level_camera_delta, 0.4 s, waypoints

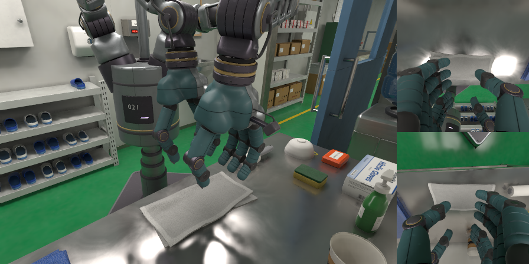R -27 326 591, 6 99 -8, 78 0 62, 71, tips 0 -51 232, 37 48 234, 0 48 235, -37 48 234. L 55 325 479, -7 99 9, -78 1 -62, 70, tips 0 51 232, 37 -48 235, 0 -48 235, -37 -48 235. Camera 493, 0 42 91, 100 -1 0

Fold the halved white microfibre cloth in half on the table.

R491500491500500500493t500506500i500495500m500494500r500495500 L517501502499500500493t500494500i500506500m500506500r500506500
